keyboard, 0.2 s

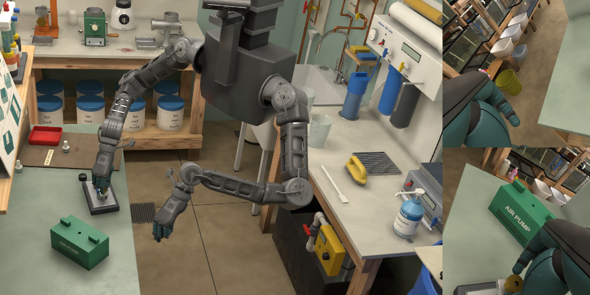R -294 1233 1545, 0 100 1, -22 1 -98, 15, tips 15 26 124, 15 68 125, 6 43 73, -10 40 65. L -50 1154 1233, 0 100 -1, 54 1 84, 16, tips 15 -25 124, 15 -69 126, 7 -43 74, -10 -40 66. Base. Camera 1342, 6 54 84, 99 -12 0

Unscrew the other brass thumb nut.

R> a1 e22 middle 0 0 2 L> x1
